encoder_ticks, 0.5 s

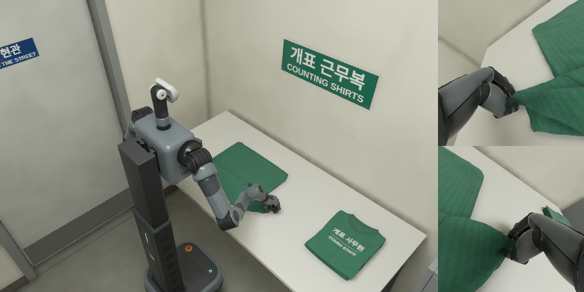R joints -7 43 -37 95 -8 -50 80, 457 -328 27, -2 0 -100, 90 -43 -2, 14, tips 17 31 124, 25 62 125, 6 61 125, -14 62 121. L joints -10 40 -30 94 -6 -45 66, 463 342 31, -1 1 -100, -94 -34 0, 14, tips 17 -31 124, 25 -62 125, 6 -62 125, -14 -62 121. Torso joints 841. Base. Camera -599 -1172 1668, 48 58 -65, 75 -66 -4
1973,2542,1622,3126,1957,1474,2956,14,17,31,124,25,62,125,6,61,125,-14,62,121,1938,2503,1705,3119,1978,1537,2804,14,17,-31,124,25,-62,125,6,-62,125,-14,-62,121,841,0,0,2048

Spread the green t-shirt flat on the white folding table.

1974,2542,1621,3126,1957,1474,2956,24,17,27,124,25,66,125,6,67,125,-14,67,121,1938,2503,1705,3119,1979,1537,2804,23,17,-27,124,25,-66,125,6,-67,125,-14,-67,121,841,0,0,2048
